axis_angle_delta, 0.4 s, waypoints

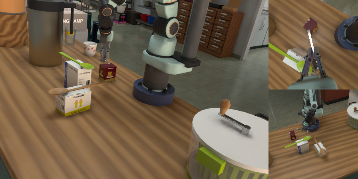R 173 -121 158, -30 -31 -90, -73 68 1, 5. Camera 736 658 464, -63 -66 -41, -76 64 14

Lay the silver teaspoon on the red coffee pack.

position: -7.5 -8.1 -2.5; rotation: -0.03 0.01 -1.00 19.3; gripper: 0.0
